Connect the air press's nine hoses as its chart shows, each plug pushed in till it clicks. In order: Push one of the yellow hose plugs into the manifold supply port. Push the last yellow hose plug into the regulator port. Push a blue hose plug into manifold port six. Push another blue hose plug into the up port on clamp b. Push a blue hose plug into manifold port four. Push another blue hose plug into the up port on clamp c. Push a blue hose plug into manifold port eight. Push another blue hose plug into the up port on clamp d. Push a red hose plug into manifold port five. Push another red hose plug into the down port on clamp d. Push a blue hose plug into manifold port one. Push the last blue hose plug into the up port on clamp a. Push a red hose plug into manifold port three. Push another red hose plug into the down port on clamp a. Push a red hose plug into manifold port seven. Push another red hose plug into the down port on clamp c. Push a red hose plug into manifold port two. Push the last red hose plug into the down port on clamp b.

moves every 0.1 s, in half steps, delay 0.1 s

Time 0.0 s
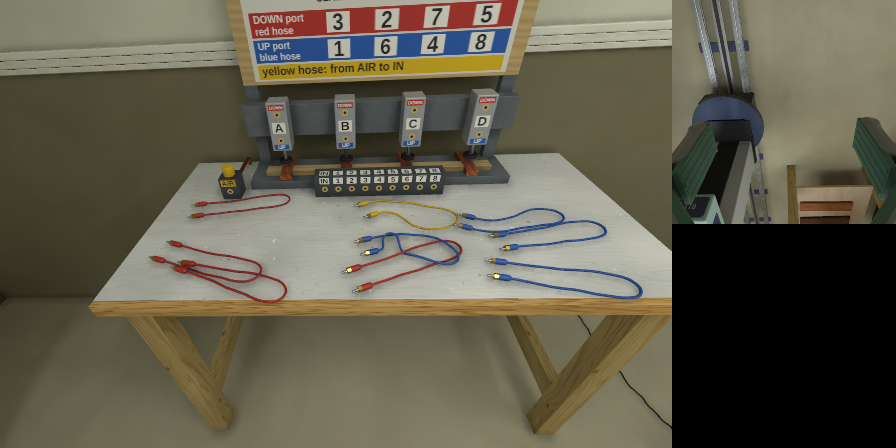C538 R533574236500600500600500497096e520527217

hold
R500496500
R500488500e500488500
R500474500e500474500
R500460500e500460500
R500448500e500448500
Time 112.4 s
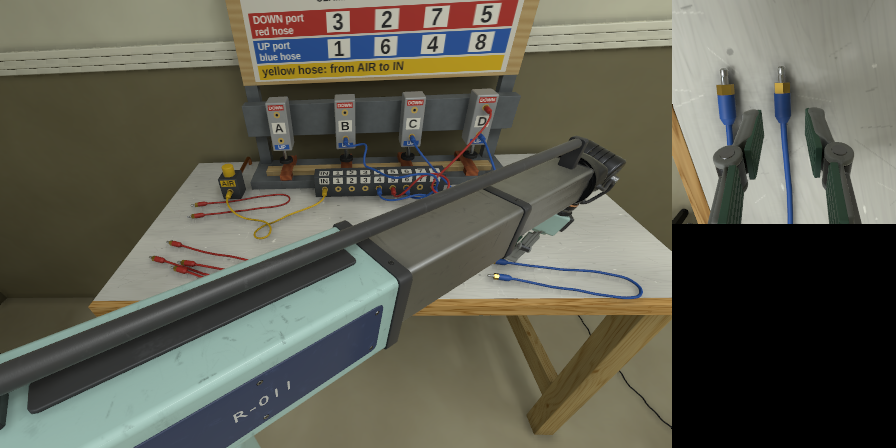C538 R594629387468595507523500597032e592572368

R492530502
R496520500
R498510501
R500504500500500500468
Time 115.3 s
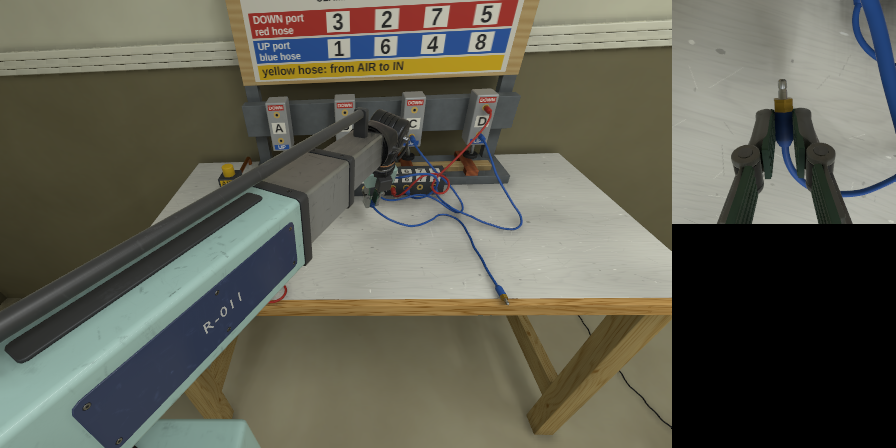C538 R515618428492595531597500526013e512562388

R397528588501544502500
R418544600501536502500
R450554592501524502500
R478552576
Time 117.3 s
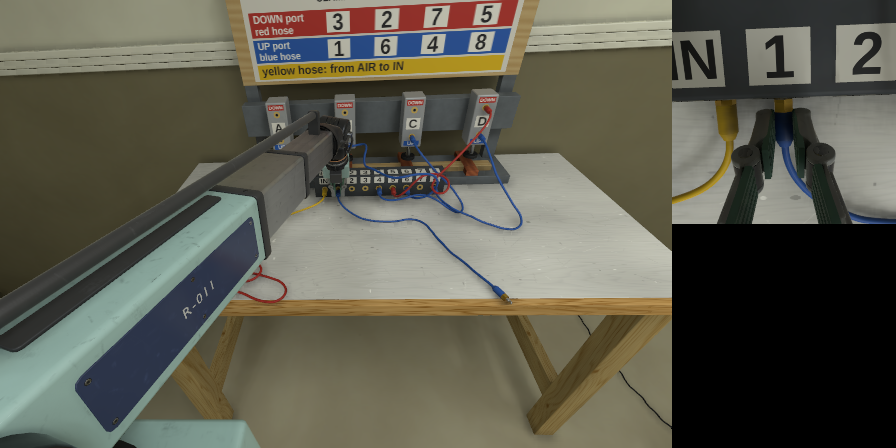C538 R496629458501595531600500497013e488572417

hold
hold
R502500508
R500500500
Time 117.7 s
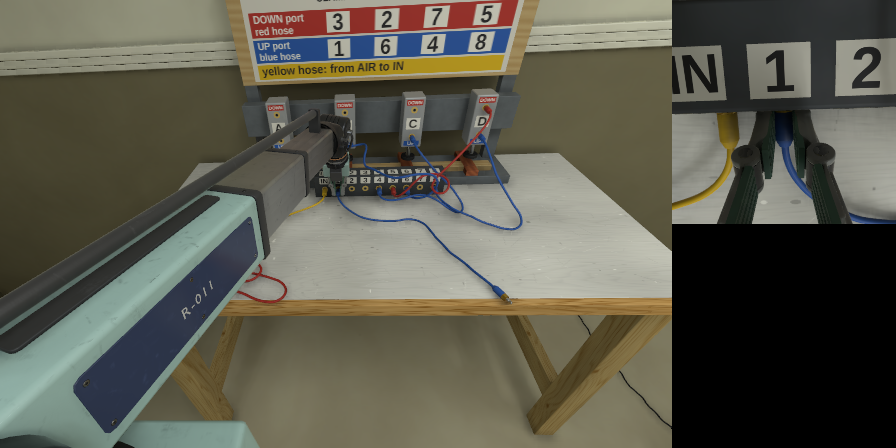C538 R496629459501595531600500497013e489572418

hold
R500500500
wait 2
R500500500500500500514
hold
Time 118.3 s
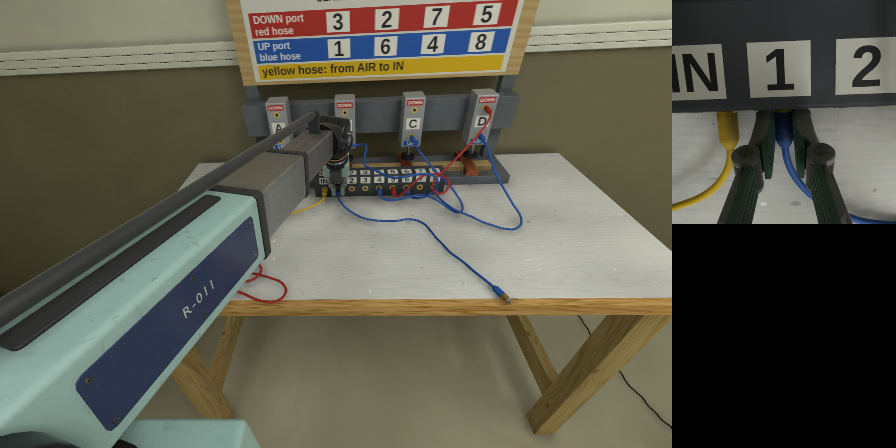C538 R496630459501595532600500497013e488572417

hold
hold
hold
hold
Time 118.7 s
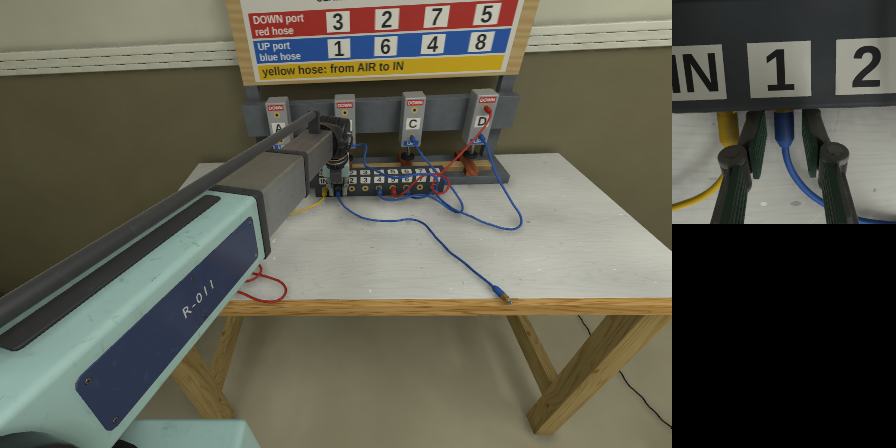C538 R496629459501595532600500497027e488572417

R501484493502504499500
R502458481502510499500
R510438457502526499505
R524434432503544501500
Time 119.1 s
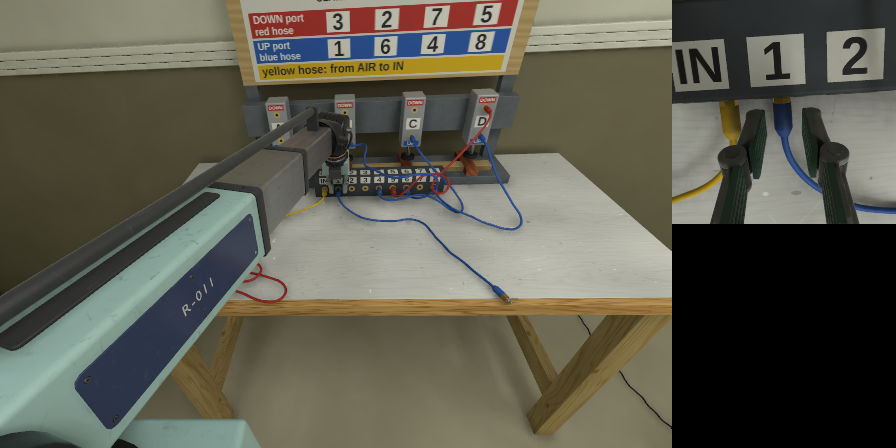C538 R497624456503594533600500490027e488567414

R538450411503560501500
R549472401502568499500
R556488402502572499500
R564498405501572497500
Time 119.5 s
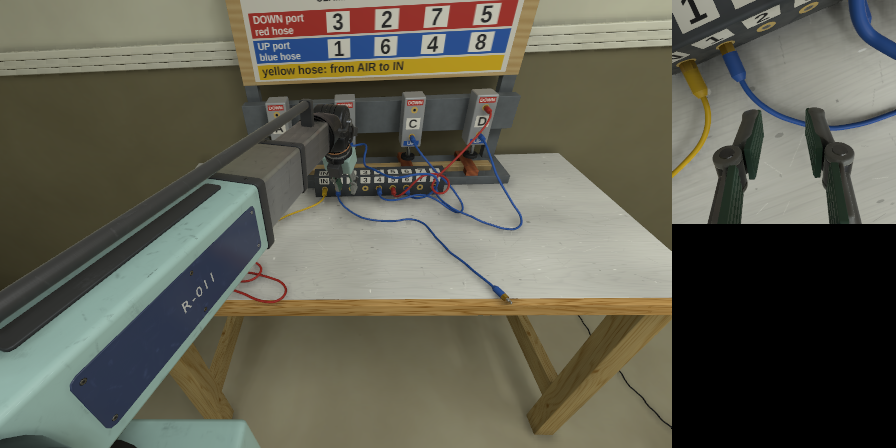C538 R505617439516594530588500452032e488561398

R573502409501574497500
R579504413501574497500
R585504419501572497500
R589502424501572497500
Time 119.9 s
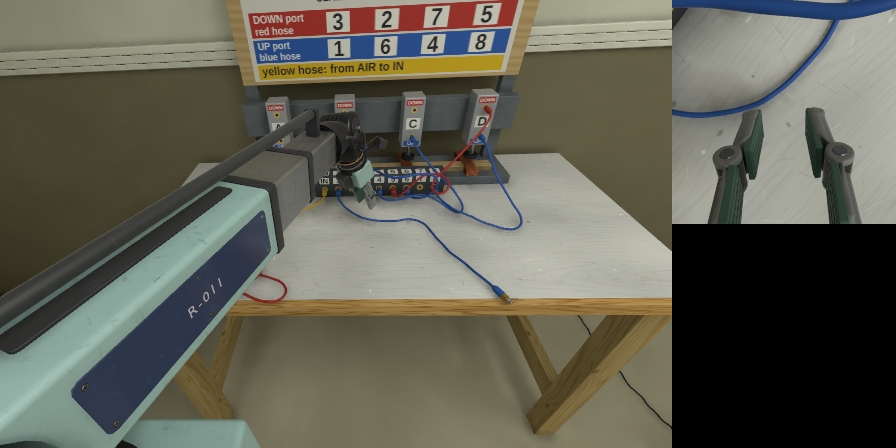C538 R517617425528593522562500421032e491562390

R591502427501572497500
R592502429501572497500
R593504426500572496500
R591504427500574496500
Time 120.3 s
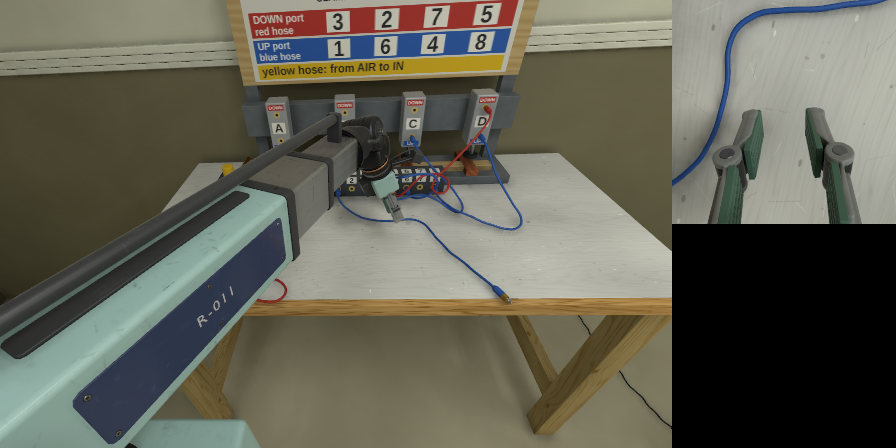C538 R535618410537593506516500401032e503563384

R591502427498574496500
R592502429498572496500
R591502427498572496500
R589504428498572496500
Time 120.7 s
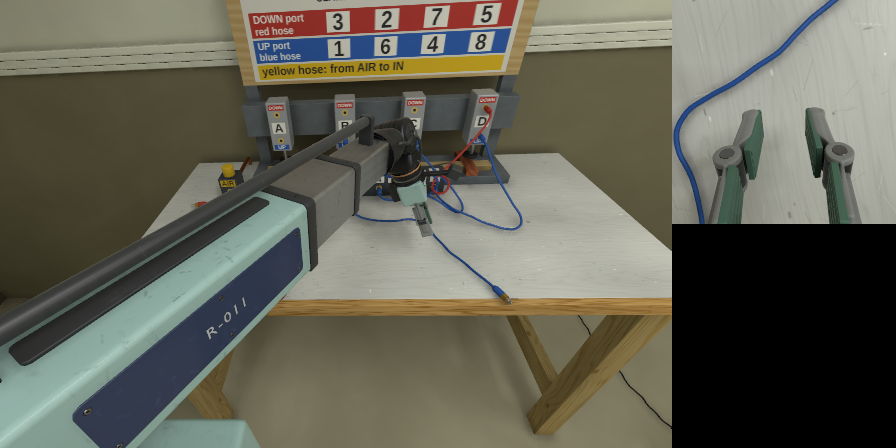C538 R552618396537592488470500405032e518563382

R588504426498572496500
R588504426498572496500
R586504423497572499500
R583506420497572499500
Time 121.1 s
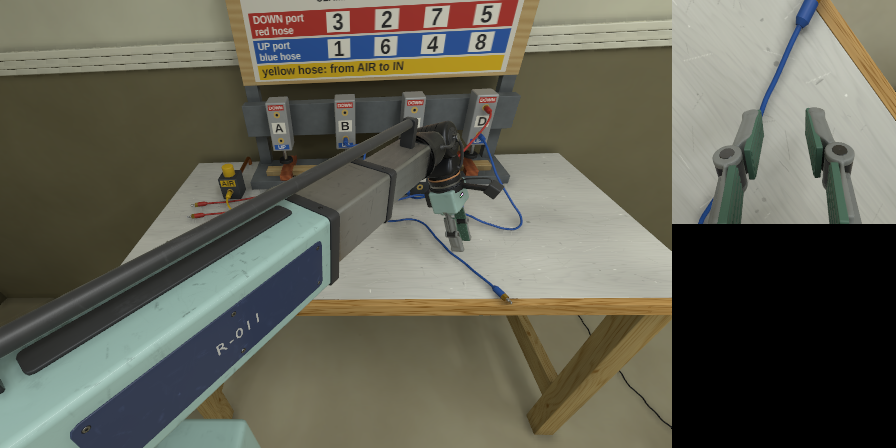C538 R568619383529591472431500428032e536565379

R572518425497568499500
R556538434496558497500
R536542452497540499500
R518528473499520498500
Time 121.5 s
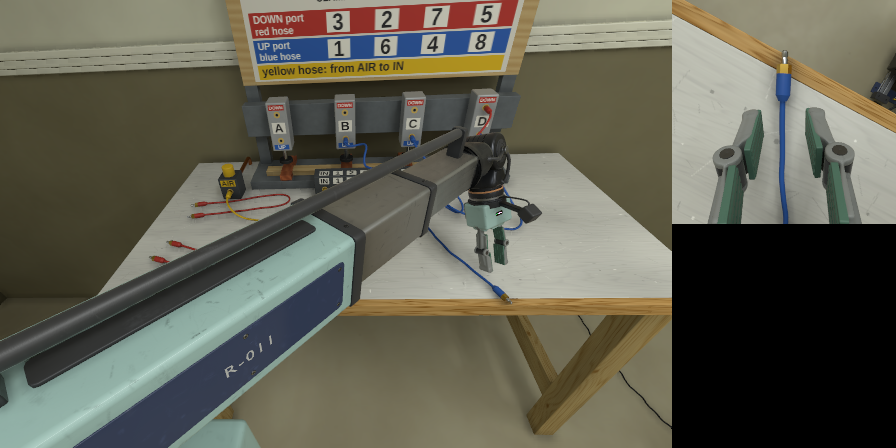C538 R578623371518591462410500456032e550567375

hold
hold
hold
hold
R505518488
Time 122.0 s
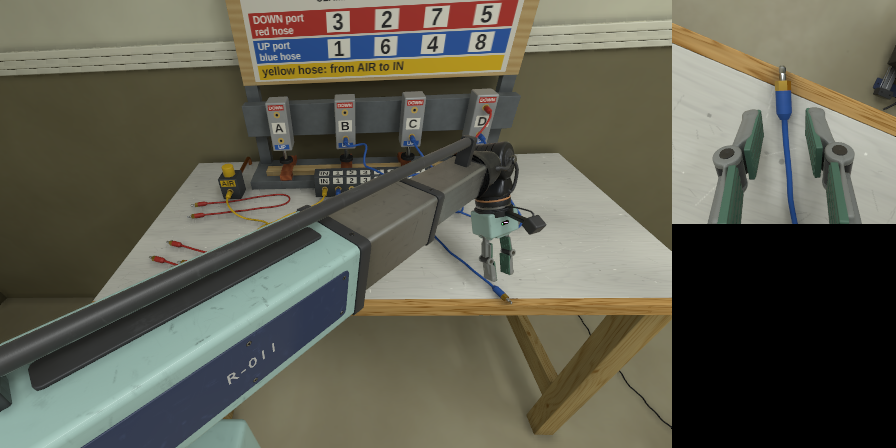C538 R580625369517591461408500461032e553571374

R512536478
R514546475
R511540481
R504530489
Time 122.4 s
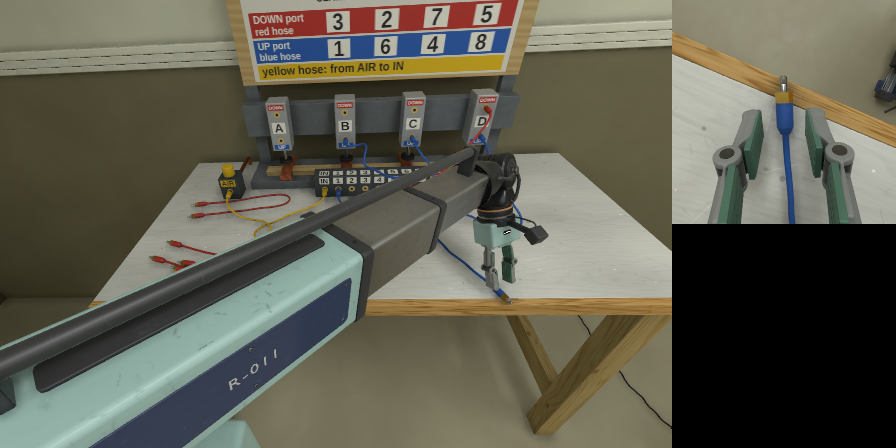C538 R582631366517591461408500461032e555576370

R502520495
R500510500
R500504500500500500468
hold
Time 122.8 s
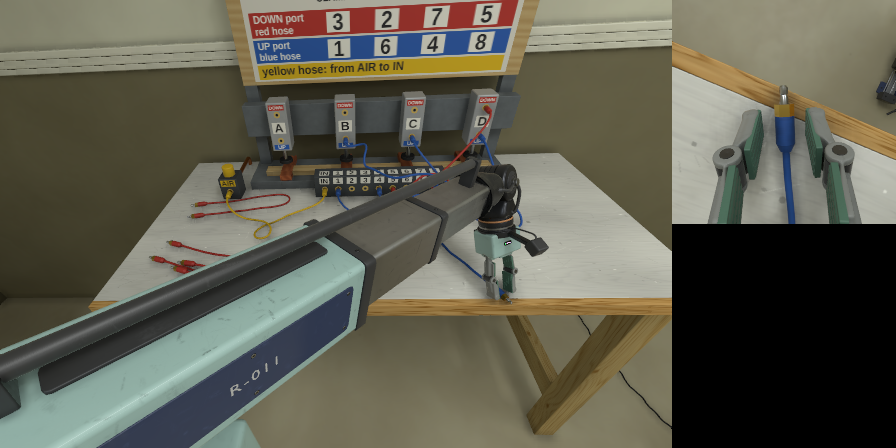C538 R582635365517591461408500461032e555579370

hold
hold
hold
hold
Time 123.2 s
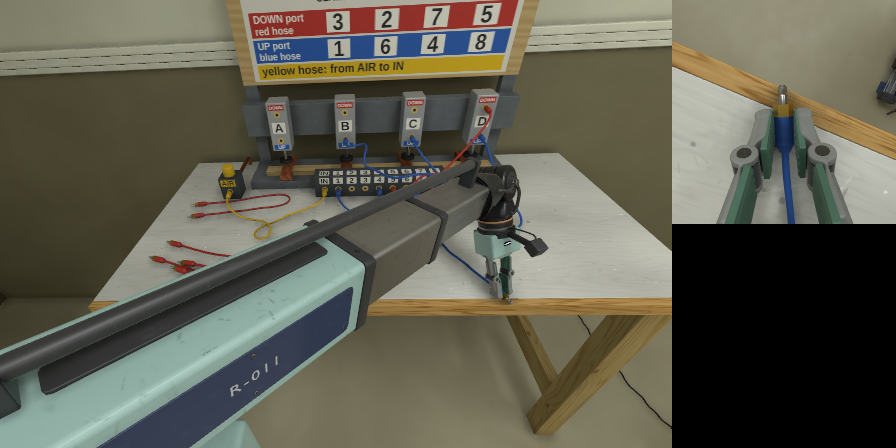C538 R582635365517591461408500461014e555579370

hold
hold
R500470500500494500500
R499438503500484500500
R488400508500468500500
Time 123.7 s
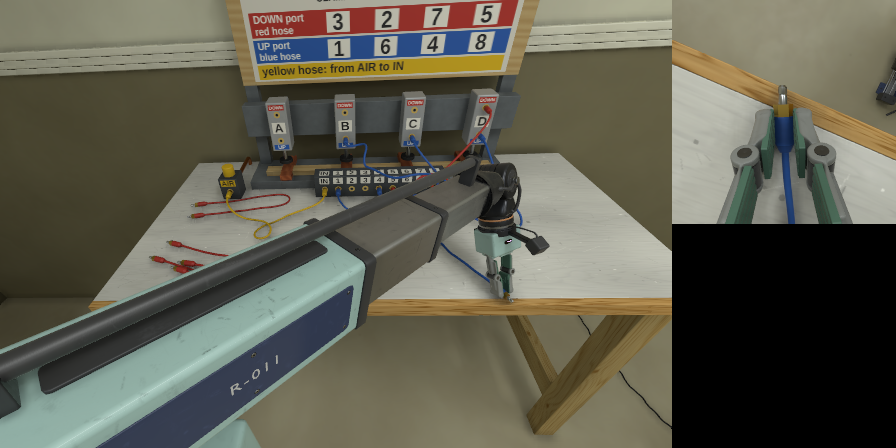C538 R582630365518591462410500457014e554575369

R473384518498454501500
R444392540498444501500
R417416558500438500500
R394446574500434500500
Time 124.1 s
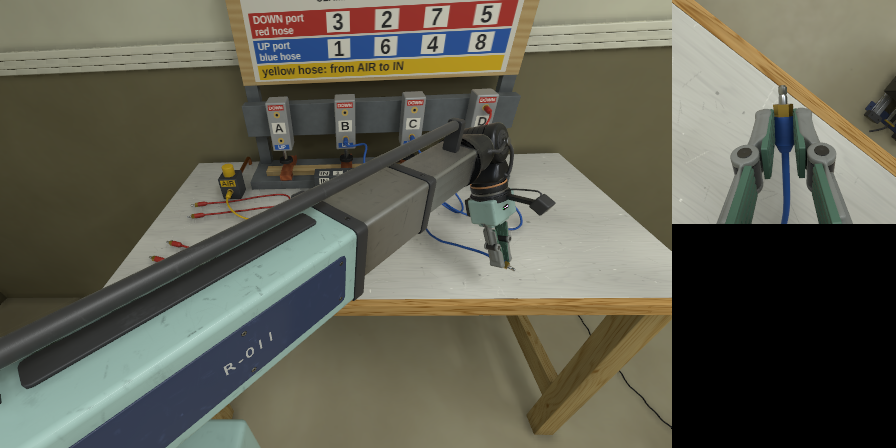C538 R576613370527591468424499434014e546561369

R382470582500432500500
R377482585500432500500
R375488586500434500500
R375488586501434502500
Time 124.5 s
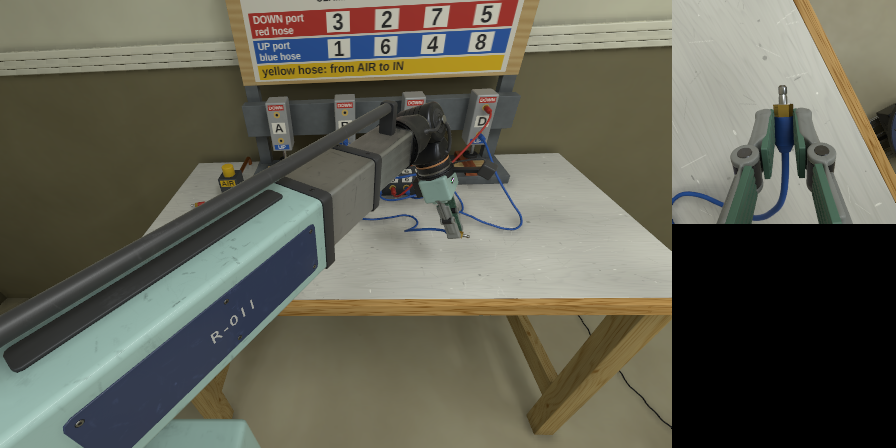C538 R552607386539590484463499407014e516554375

R375488586501434502500
R375486586503434501500
R375486586503434501500
R375486586501434502500
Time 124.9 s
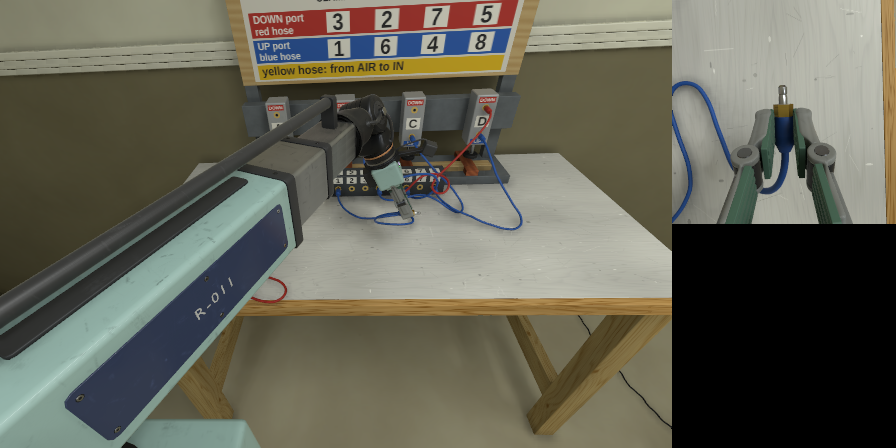C538 R529604402542591501504500400014e494552378

R375486586501434502500
R375488586501434502500
R375488586501434502500
R375488586500432500500
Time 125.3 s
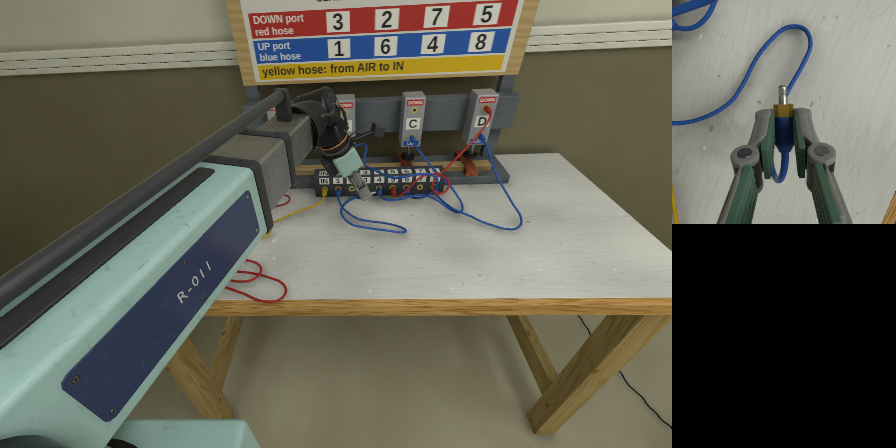C538 R506602417538591518544500410014e477550383

R373486587500432500500
R373486585501434502500
R375486586501434502500
R375486586501434502500
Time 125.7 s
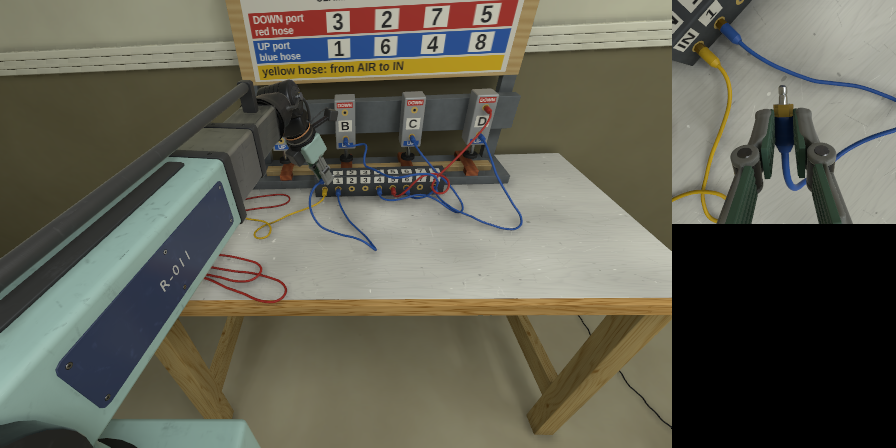C538 R483599433527591532577499436014e463548390

R376486587501434502500
R382488594501434502500
R391490603501434502500
R415494619501442502500
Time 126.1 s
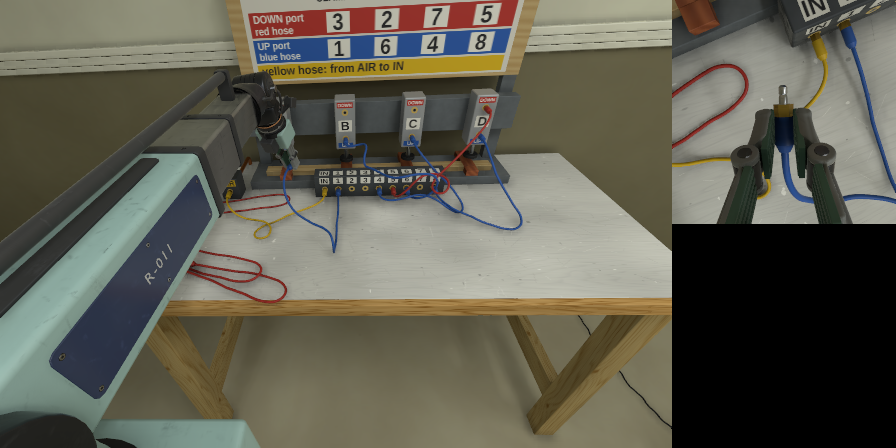C538 R461597450512591540596499473014e452546402

R440498629501452502500
R469502621501468502500
R487504598501482502500
R497502560
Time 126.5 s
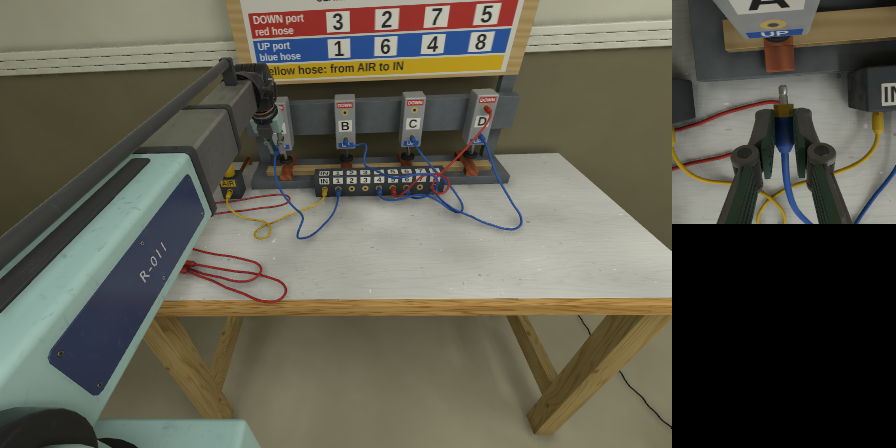C538 R453597469502591542600500495014e451546418

R500500527500498500500
hold
hold
hold
R502500508
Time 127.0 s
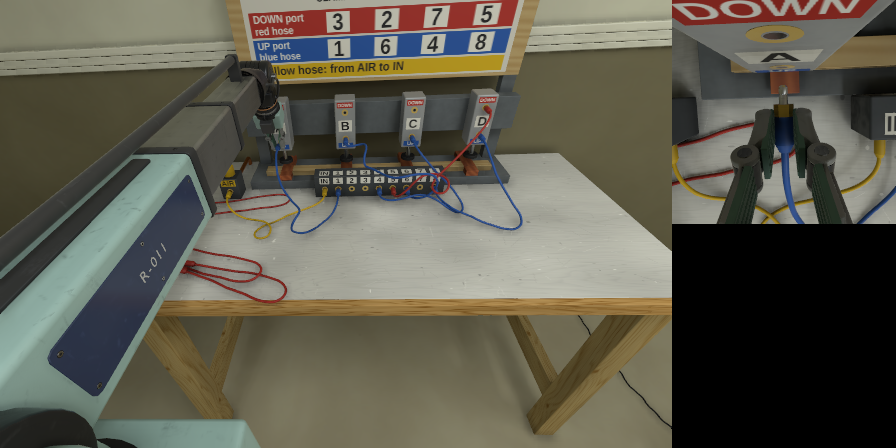C538 R453597474501591542600500497014e451546426

R502500517
R500500522
R500502522
R500500522
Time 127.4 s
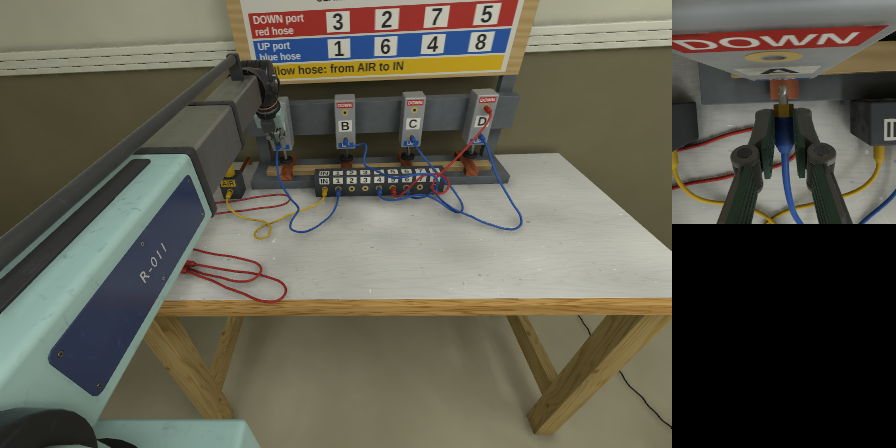C538 R453597477501591542600500497014e451546428

R501500524
R502500526
R501500529502500499500
R501500524
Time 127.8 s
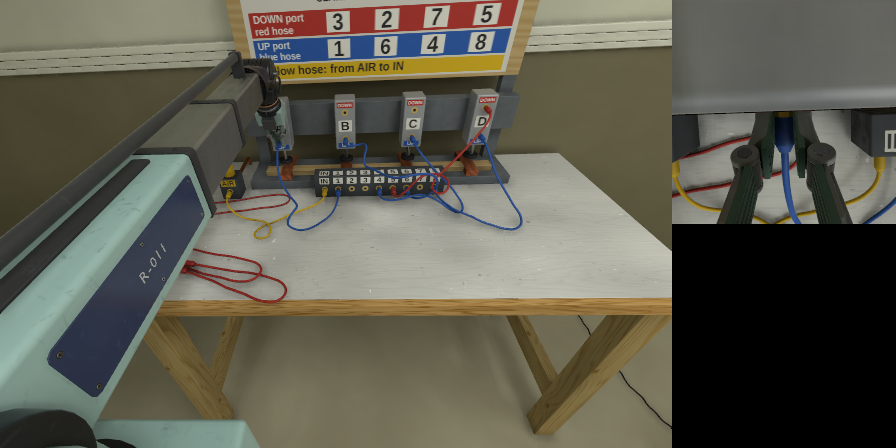C538 R453597480501591541600500497014e451546432

R501500520
R501500506
R501500497
hold
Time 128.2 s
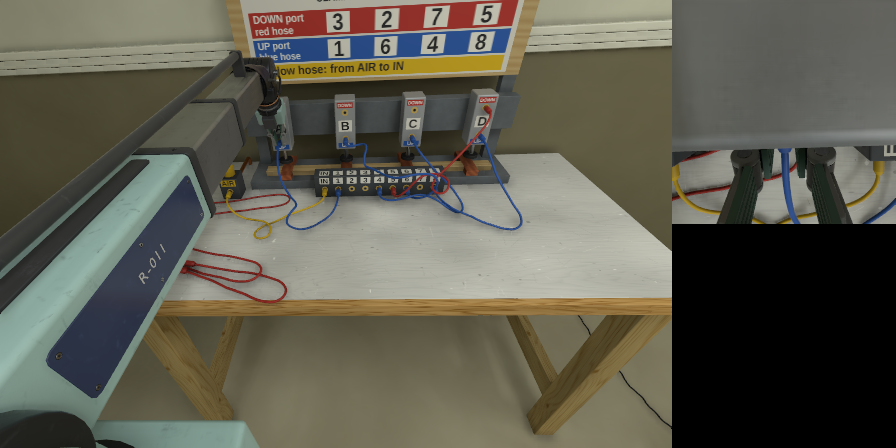C538 R453597481501591541600500497014e451546433

R501500497
hold
hold
R501500497500500500514
hold
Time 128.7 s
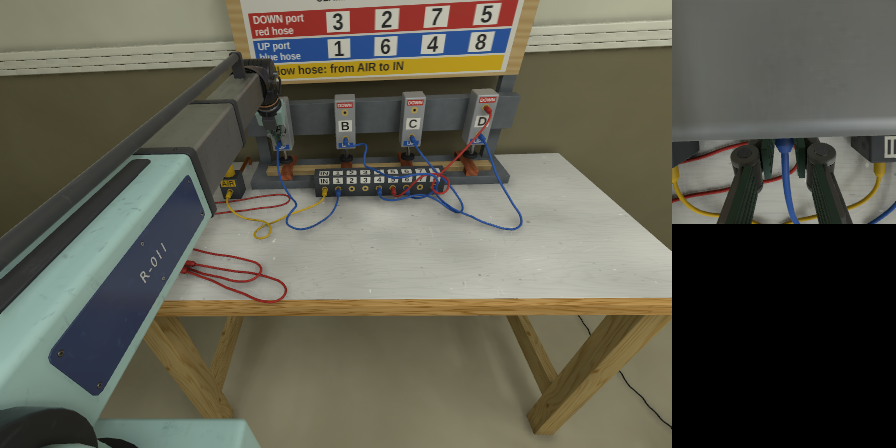C538 R453597481501591542600500497014e451546432

hold
hold
R496486493500498500500
R494462479500492500500
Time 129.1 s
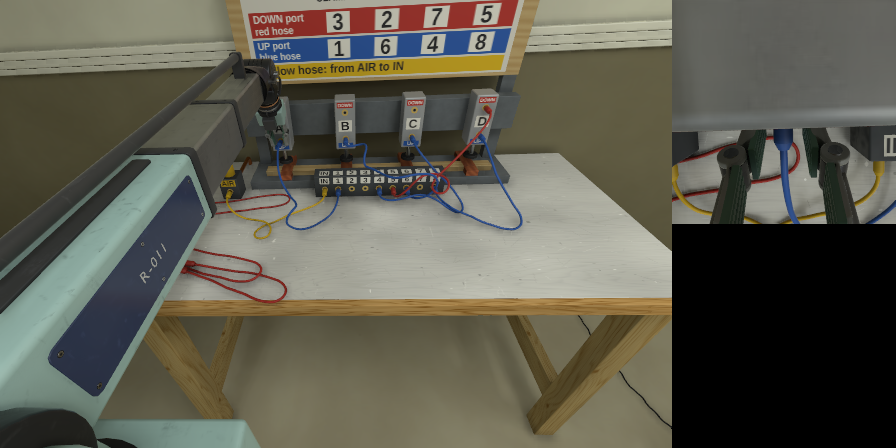C538 R453597481501591542600500497028e451546432

R476452461498478501504
R453464447497460499500
R431492443497444499500
R418522445497434499500
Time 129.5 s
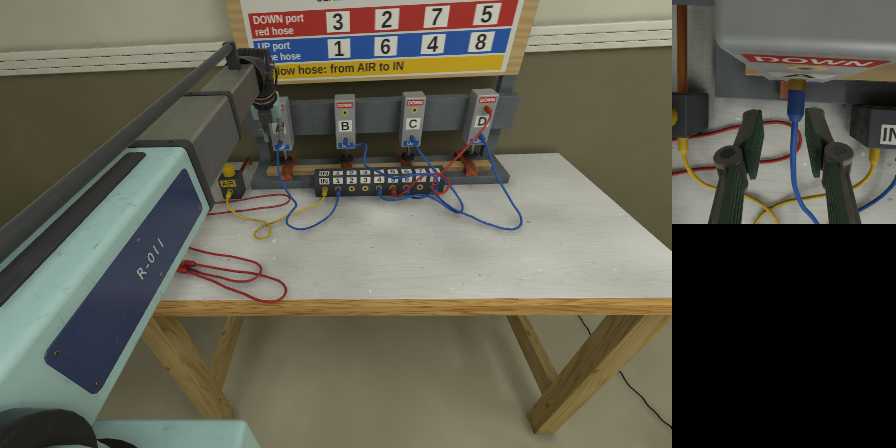C538 R448590474494591541599500514032e449540425

R415540451496430500500
R414548454495428498500
R415550456495428498500
R415550456496428497500
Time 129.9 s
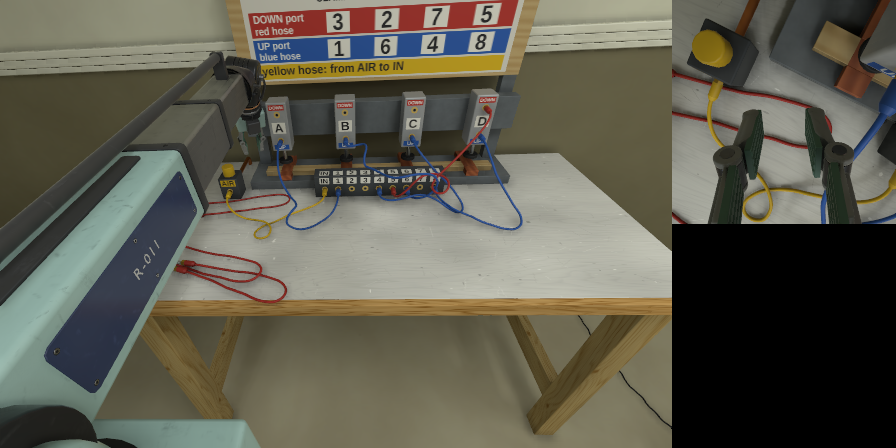C538 R432597465479592532584500555032e443546421

R417552455496428497500
R415552456496428497500
R415552456496428497500
R417552455498428496500
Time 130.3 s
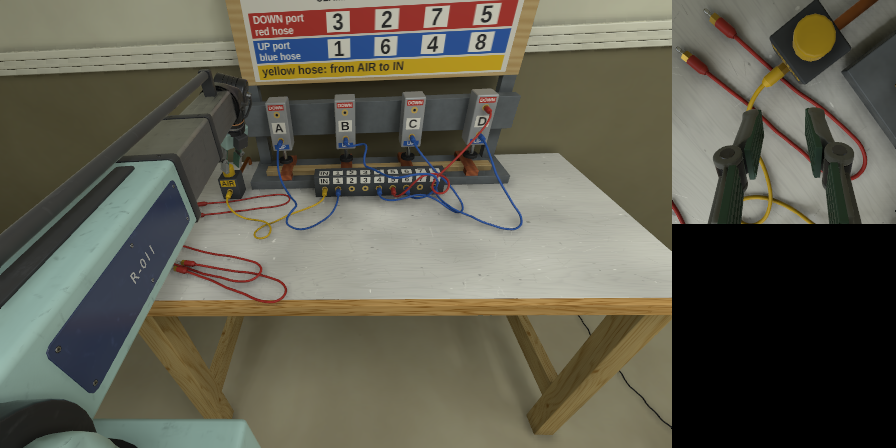C538 R417607456469593518551500586032e434554421

R417554457499428498500
R420558457498430496500
R428562465498434496500
R441564472499442498500
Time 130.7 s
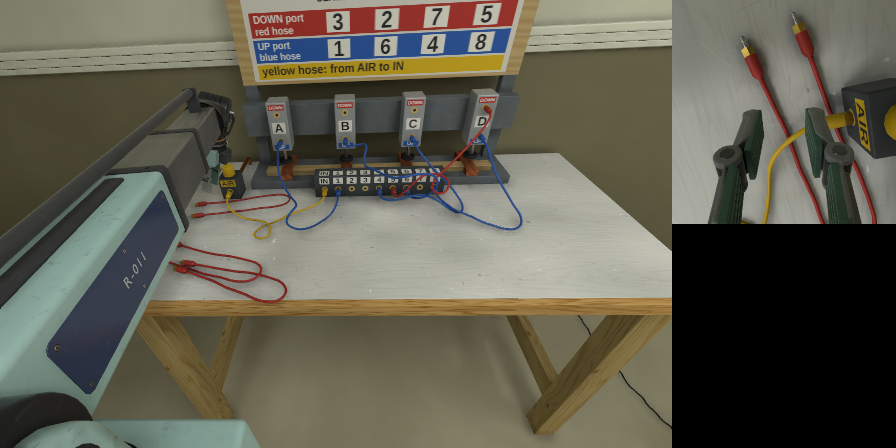C538 R402617449467594503509500600032e422563422

R460554482499458498500
R479530490
hold
hold
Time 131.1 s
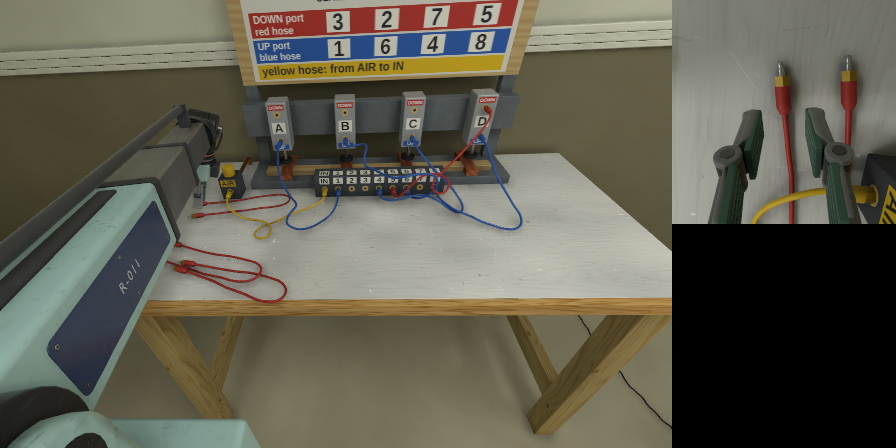C538 R395625446468595495485500599032e417568424

hold
R501500502
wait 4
R493520499502496499500
R483538497502494499500
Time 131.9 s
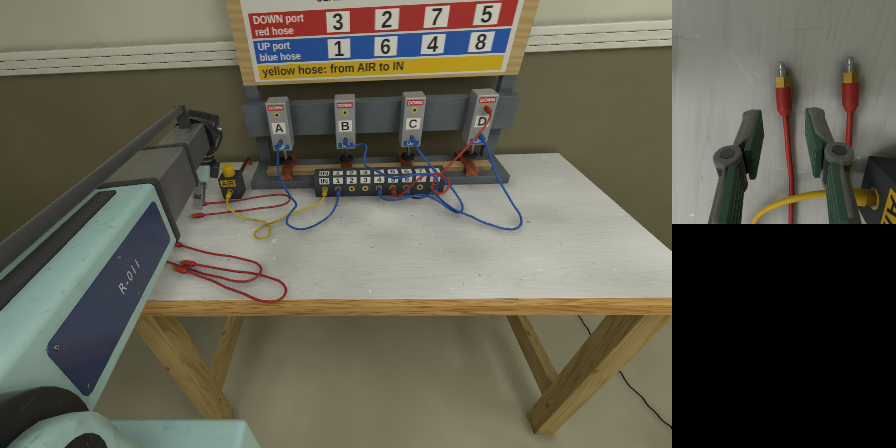C538 R395625446468595495485500599032e417569424

R480548497
R483544497
R490532498501498502500
R496520500
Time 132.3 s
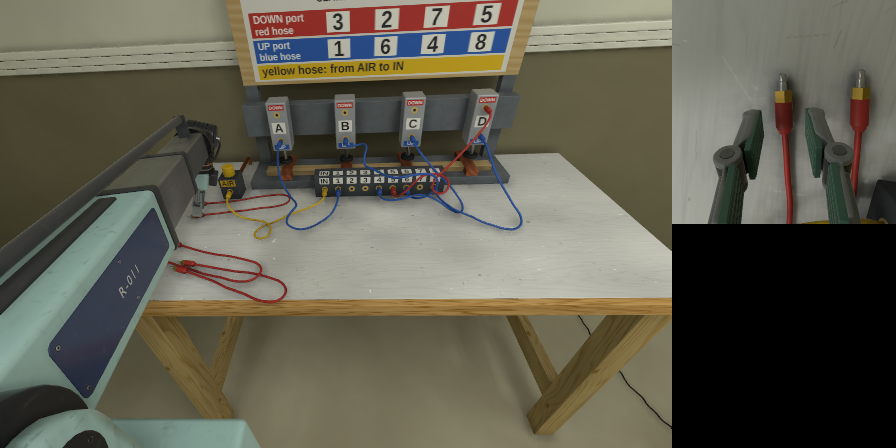C538 R392633445468595495483500598032e414576424

R500510500
R500504500500500500468
hold
hold
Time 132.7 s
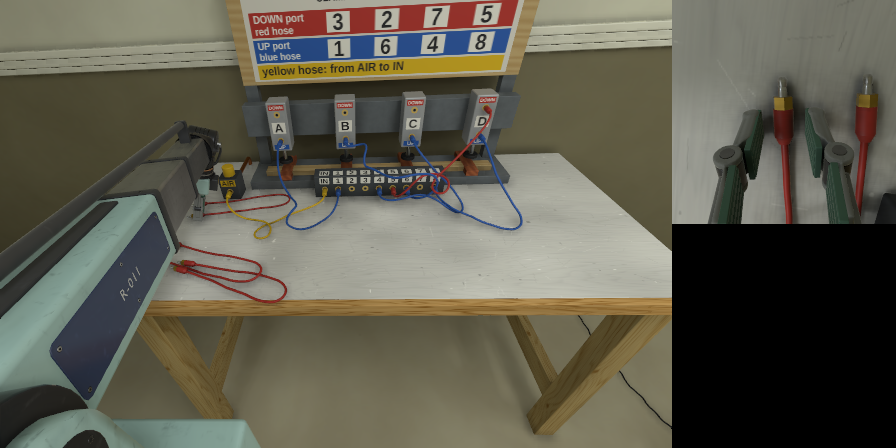C538 R392635445468594495482499598030e414577424

hold
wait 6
R499500498
hold
hold
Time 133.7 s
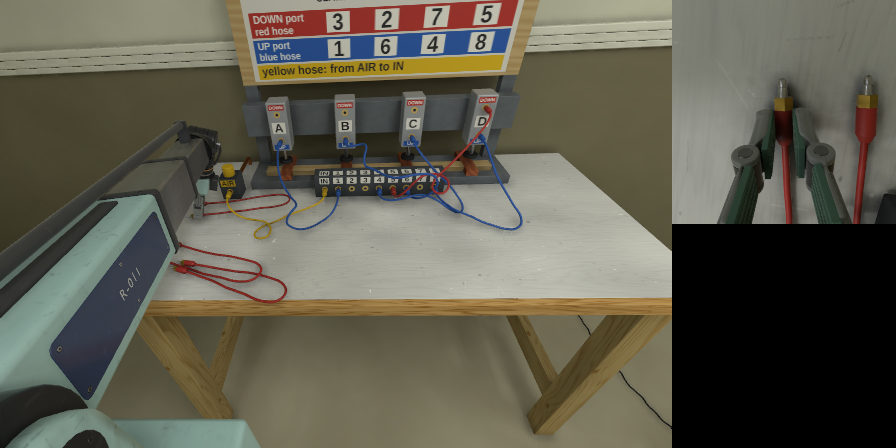C538 R392635445468595495482499598013e414577424

hold
R502472499500506500500
R504440494500514500500
R512412467500530500500
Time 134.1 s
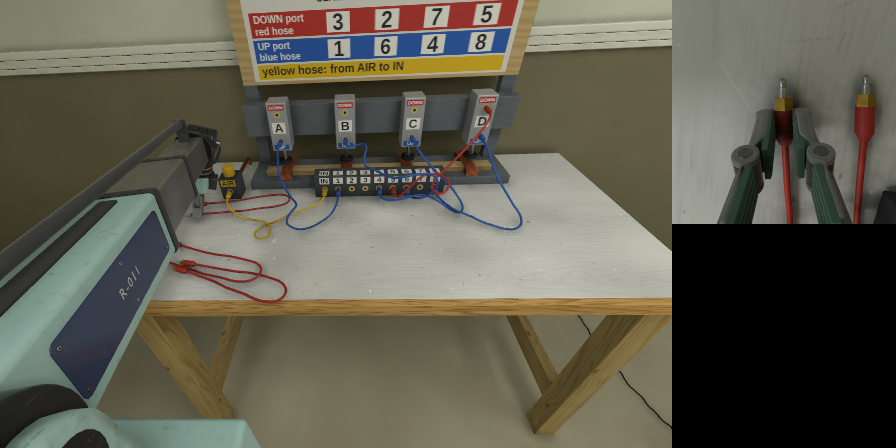C538 R392631445468595496486500599013e414573423

R523406435500544500500
R534430400500554500500
R542460375500558500500
R548486364498562501500
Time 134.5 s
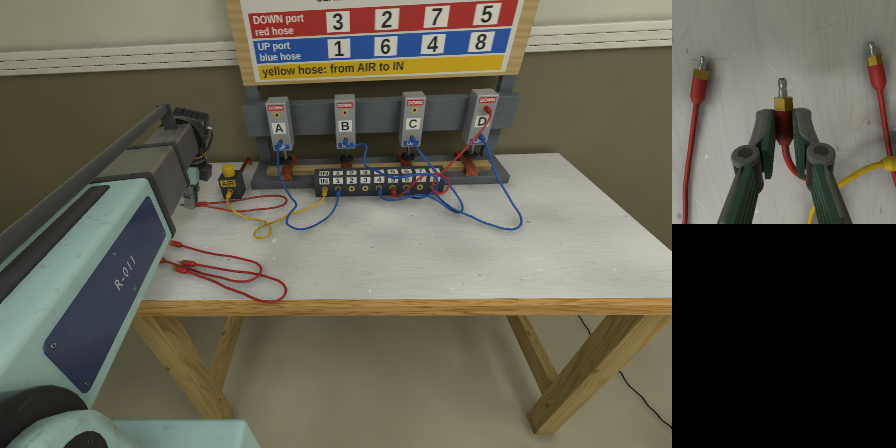C538 R397617429468595506516499599013e419562401

R552498359498562501500
R564502365500562500500
R579504377500562500500
R603504403500564500500
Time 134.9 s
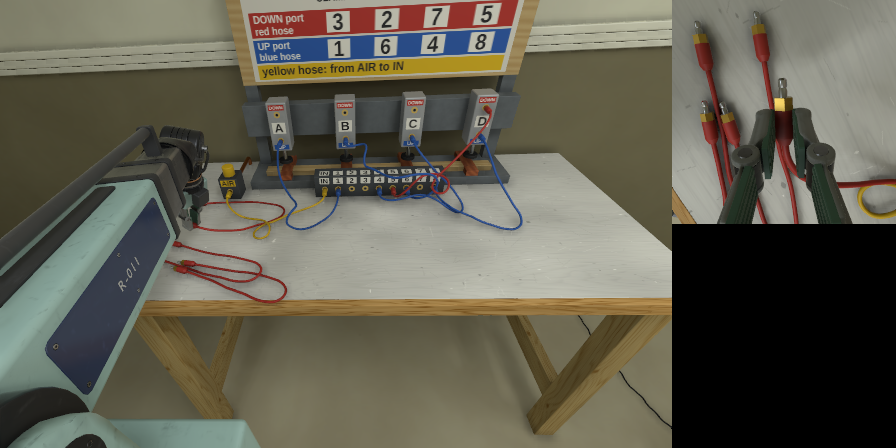C538 R407617407471594516549500587013e425561377

R625506432500564500500
R642506462499562498500
R650508482499562498500
R654508494499562498500
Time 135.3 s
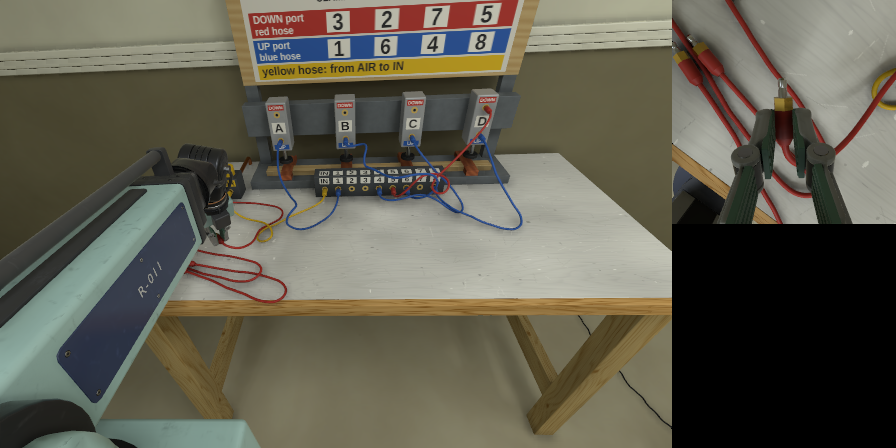C538 R433618395481594527582500557013e443562355

R654506498499564498500
R654506498499564498500
R654506498499562498500
R656508497499554498500
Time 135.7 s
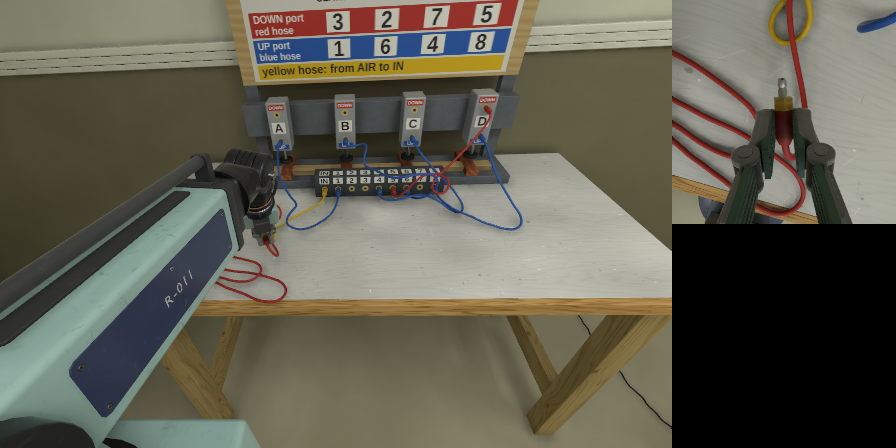C538 R461619394492594532598501521013e460563352

R655508500499546498500
R654508512499532498500
R649506528499520498500
R636506557
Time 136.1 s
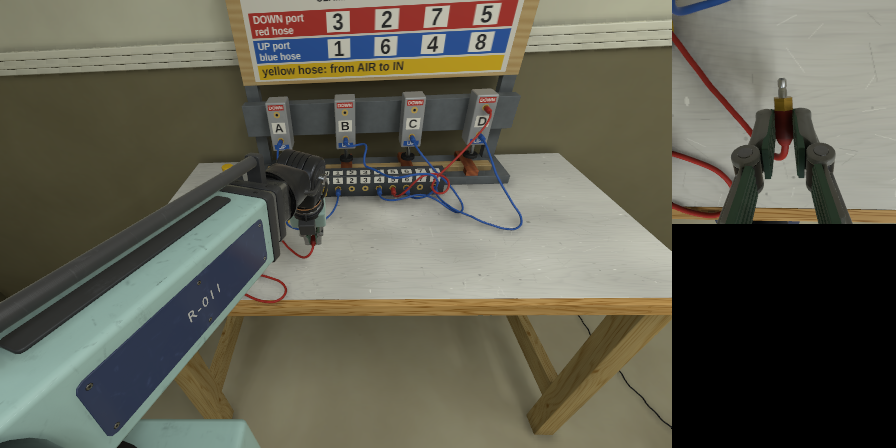C538 R488621396500594533600501498013e479564354

R621506584
R603506609
R588506626
R572510634
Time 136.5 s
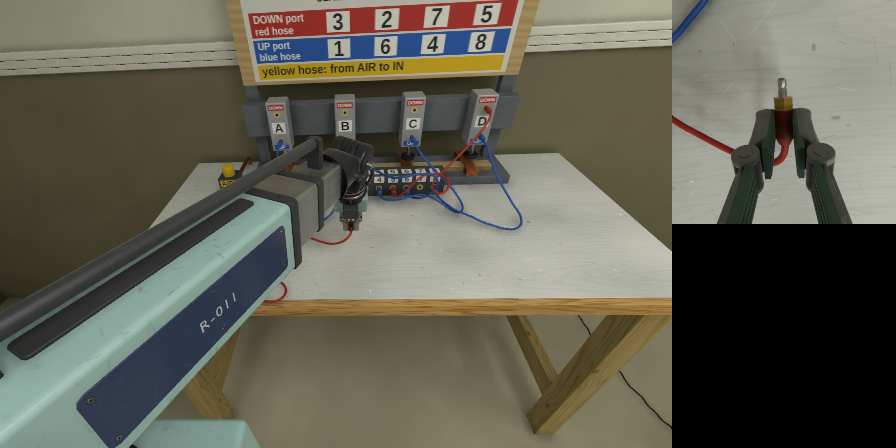C538 R508622413500595532600501497013e497565373

R559518638
R539528639
R522536637
R510532621
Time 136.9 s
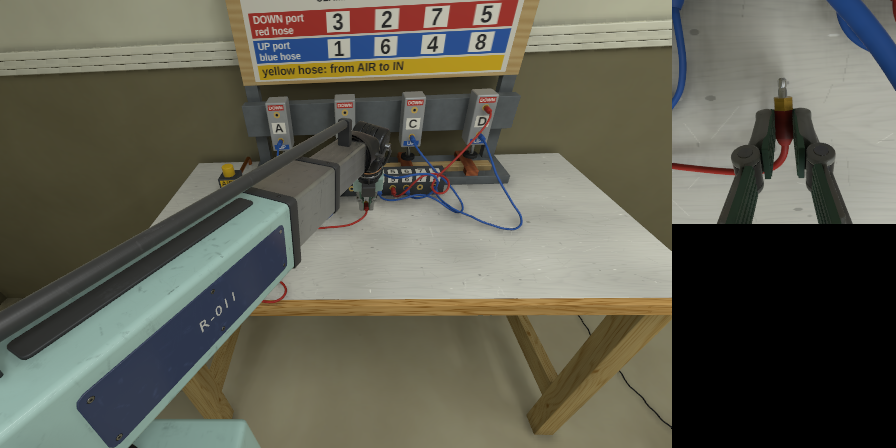C538 R516626439501595532600500497013e505569398

R503522599
R501510560
R500504527
hold
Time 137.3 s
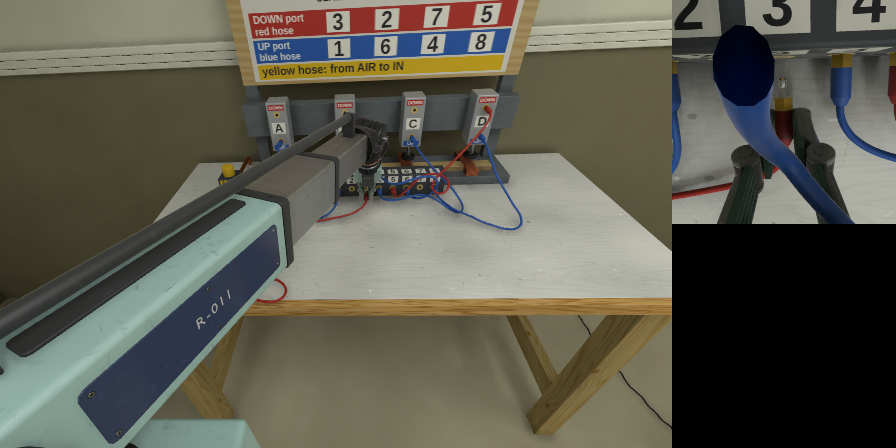C538 R517629452501595532600500497013e507572411

hold
hold
hold
hold
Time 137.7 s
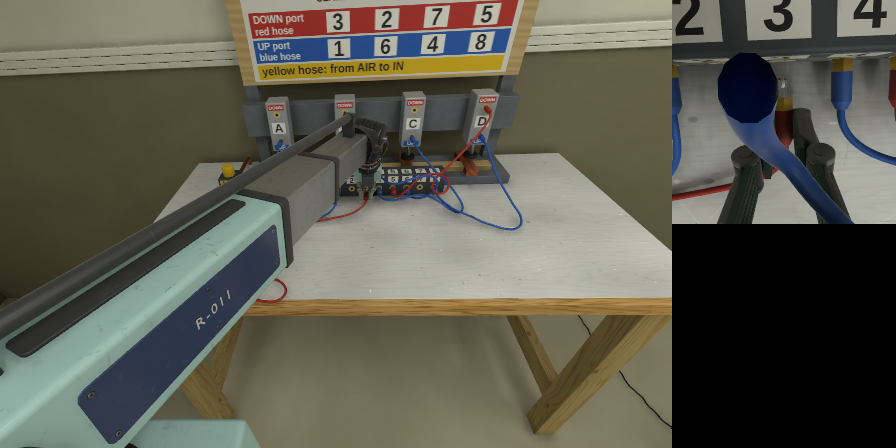C538 R517629452501595533600500497013e506572411

hold
hold
hold
hold
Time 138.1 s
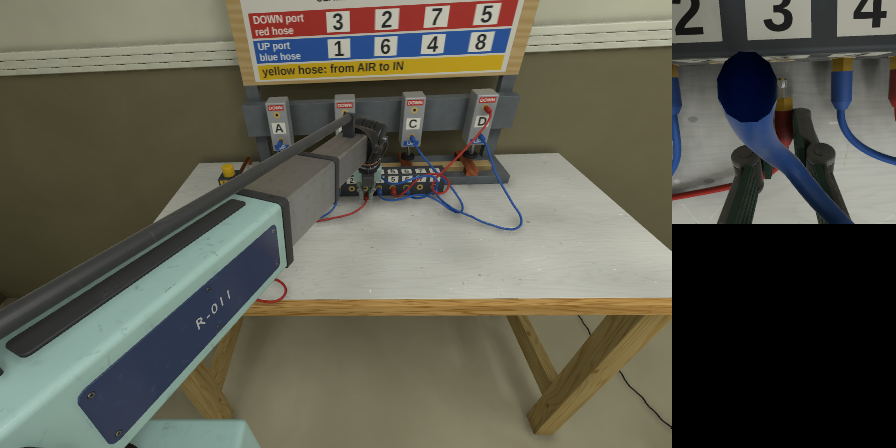C538 R517629452501595533600500497013e506572411

R502500508
R502500517
R501500524
R501500524
R501500524
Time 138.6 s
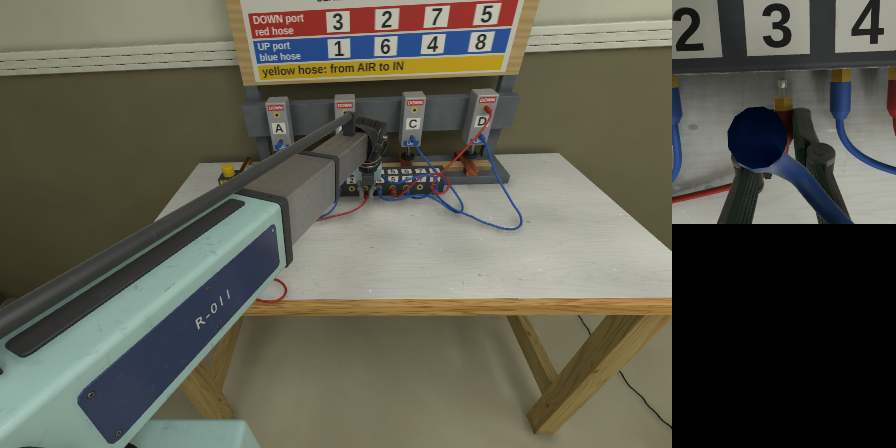C538 R517629454501595533600500497013e507572413

R501500524
R501500529
R501500529502500499500
R502500526
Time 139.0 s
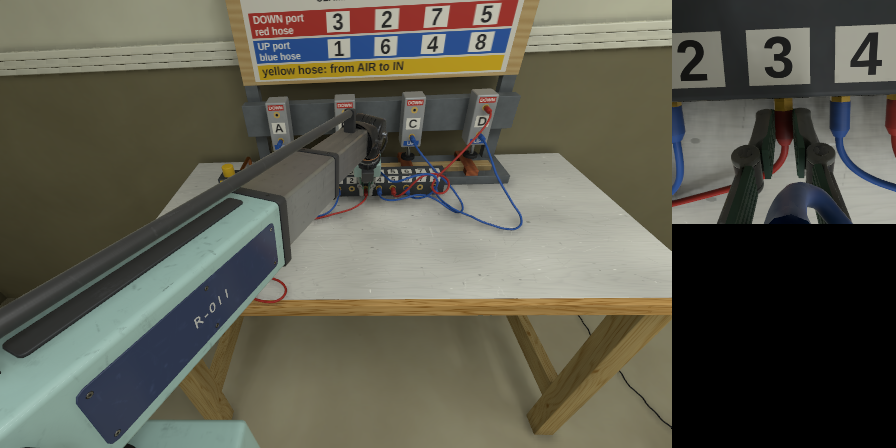C538 R517629457501595532600500497013e507572417

hold
R502500508
R501500502
R500500500
